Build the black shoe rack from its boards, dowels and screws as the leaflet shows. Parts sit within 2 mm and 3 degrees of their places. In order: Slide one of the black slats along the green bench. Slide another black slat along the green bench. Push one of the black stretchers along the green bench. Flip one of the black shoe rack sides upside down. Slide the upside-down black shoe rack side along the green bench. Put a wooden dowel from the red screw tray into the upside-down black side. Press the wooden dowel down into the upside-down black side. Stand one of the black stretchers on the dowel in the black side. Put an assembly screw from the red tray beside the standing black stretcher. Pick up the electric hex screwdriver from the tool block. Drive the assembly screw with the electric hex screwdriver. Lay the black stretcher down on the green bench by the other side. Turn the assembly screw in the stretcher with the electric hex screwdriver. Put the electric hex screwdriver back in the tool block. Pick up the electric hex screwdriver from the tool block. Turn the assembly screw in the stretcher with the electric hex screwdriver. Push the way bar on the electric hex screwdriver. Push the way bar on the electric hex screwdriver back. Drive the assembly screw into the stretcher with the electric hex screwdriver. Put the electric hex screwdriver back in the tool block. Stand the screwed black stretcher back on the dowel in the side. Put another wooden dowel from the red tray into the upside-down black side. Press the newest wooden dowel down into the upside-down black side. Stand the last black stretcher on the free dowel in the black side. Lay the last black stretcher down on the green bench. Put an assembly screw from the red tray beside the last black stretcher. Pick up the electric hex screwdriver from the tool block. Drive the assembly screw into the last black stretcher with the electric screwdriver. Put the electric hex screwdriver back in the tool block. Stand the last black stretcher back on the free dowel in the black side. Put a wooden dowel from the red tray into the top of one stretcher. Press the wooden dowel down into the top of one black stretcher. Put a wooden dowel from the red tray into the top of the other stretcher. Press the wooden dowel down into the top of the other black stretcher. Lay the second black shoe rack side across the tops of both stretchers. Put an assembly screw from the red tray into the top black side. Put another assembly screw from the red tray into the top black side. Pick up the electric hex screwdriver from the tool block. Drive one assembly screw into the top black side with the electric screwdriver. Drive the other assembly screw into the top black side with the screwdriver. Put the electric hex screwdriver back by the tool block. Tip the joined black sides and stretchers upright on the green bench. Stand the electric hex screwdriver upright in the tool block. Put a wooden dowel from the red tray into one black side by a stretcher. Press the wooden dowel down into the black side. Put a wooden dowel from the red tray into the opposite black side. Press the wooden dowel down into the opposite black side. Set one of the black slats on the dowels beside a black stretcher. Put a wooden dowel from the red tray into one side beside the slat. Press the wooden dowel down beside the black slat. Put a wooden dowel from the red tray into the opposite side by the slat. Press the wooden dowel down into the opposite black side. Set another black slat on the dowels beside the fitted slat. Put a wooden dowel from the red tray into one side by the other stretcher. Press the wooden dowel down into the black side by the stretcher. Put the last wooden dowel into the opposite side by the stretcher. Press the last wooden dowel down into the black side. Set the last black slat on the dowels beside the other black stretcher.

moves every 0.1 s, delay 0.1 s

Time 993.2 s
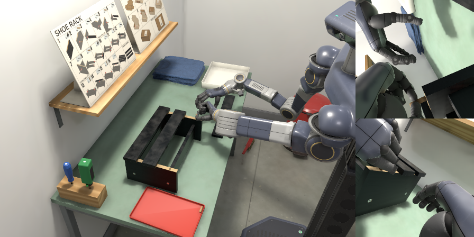C537 R541745584455586475415450484072t515503625i521591626m504591626r488591621l473591609e644724556 L525734557410537524474499404000t518464606i519446608m507456567r490458560l478459554e548667458

hold
Lt500497499m500500501
R500499499 Lt501496498m499500500r500500499l500500499
Li501504498m500500499
L501501499i501503498
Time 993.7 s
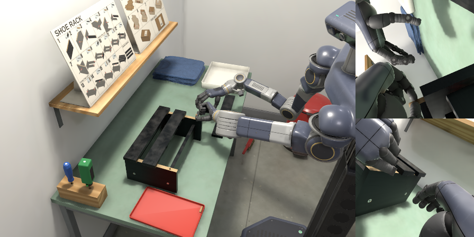C537 R541745584455586475415450484072t515503625i521591626m504591626r488591621l473591609e644724556 L525735557410536524474499404000t518464606i519446608m506456567r490458559l478459554e548668458

Lt500499500i500501500
Lt500501500i500499500m500500501r500500501l500500501
Lt500503500i499498500
Lt500504500i499496500
Lt500505501i499495500
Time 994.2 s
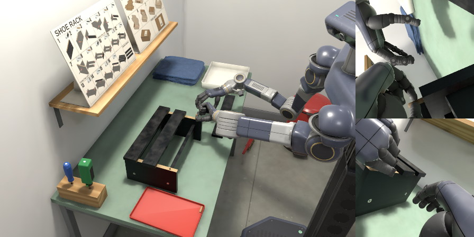C537 R541745584455586475415450484072t515503625i521591626m504591626r488591621l473591609e644724556 L525735557410537524474499404000t518465606i519445608m506456567r490458560l478459554e548668458

Lt500503500i499493500m500500502r500500502l501501502
Lt500501500m500499503r500502503l501502503
Li500497500m500499504r500501504l501501504
Lm500500502r500501503l500501502
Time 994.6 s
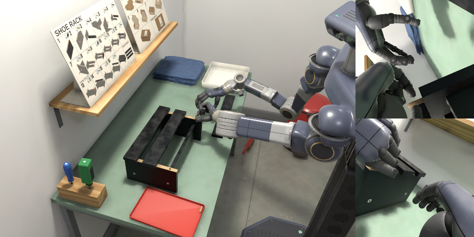C537 R541745584455586475415450484072t515503625i521591626m504591626r488591621l473591609e644724556 L525735557410537524474499404007t517469606i518438608m506456569r490459562l479461556e548668458

Lm500500502l500500502
Lm500501503r500500502
hold
Lm500501502
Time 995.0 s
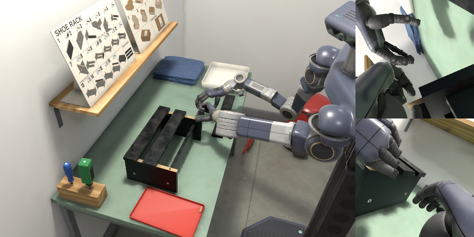C537 R541745585455586475415450484072t515503625i521591626m504591626r488591621l473591609e644724556 L525735557410537524474499404007t517469606i518437608m507456573r490460565l479461559e548668458

hold
L500495498
L500491498
L500488499e499489501
L500487498
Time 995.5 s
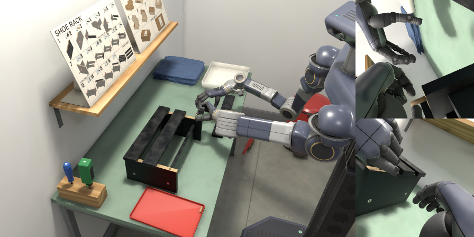C537 R541745585455586475415450484072t515503625i521591626m504591626r488591621l473591609e644724556 L525734557410537524474499404007t517469606i518437608m507457574r490459566l479461559e548667457

L499490495500500501500
L497494491501500502500
L496498489502500503500
L496500489502499503500
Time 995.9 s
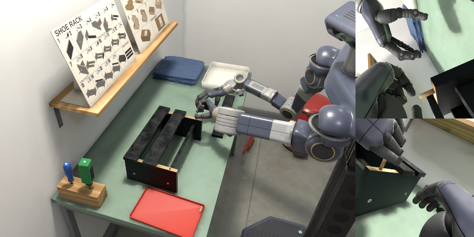C537 R541745585455586475415450484072t515503625i521591626m504591626r488591621l473591609e644725556 L524730555410535524474499404007t517469606i518437608m507457574r490459566l479461559e547664456

L497500491
L499500494500500502500
L499500496
hold
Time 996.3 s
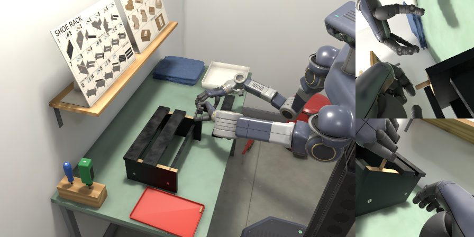C537 R541745584455586475415450484072t515503625i521591626m504591626r488591621l473591609e644724556 L523730551408532524474500403007t517469606i518437608m507457574r490459566l479461559e546665453

hold
L501499499
hold
L501502499
L501505499
L501506499
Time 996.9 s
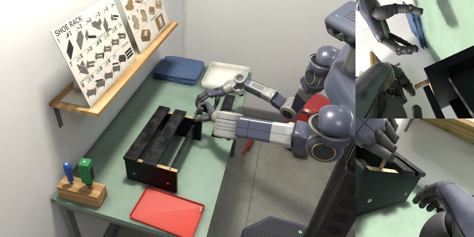C537 R541745584455586475415450484072t515503625i521591626m504591626r488591621l473591609e644725556 L522730551408531524474499403007t517469606i518437608m507457574r490459566l479461559e546666453

L501507498
L501508498
L501509499
L501511499
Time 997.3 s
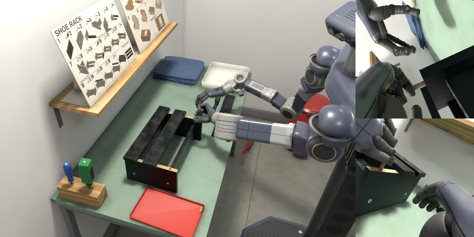C537 R541744584455586475415450484072t515503625i521591626m504591626r488591621l473591609e644724556 L522732551408531524474500403007t517469606i518437608m507457574r490459566l479461559e546668453

L501511499
L502512498
L502513498
Li500500501
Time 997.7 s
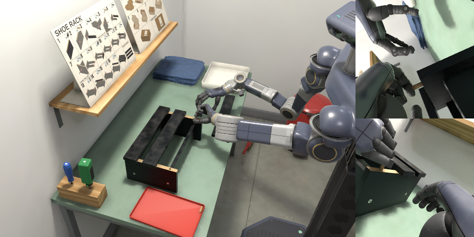C537 R541744584455586475415450484072t515503625i521591626m504591626r488591621l473591609e644724556 L522733551408530525474501403007t517469606i518437607m507457574r490459566l479461559e546669453

L502513499
hold
L502513498
L502514498
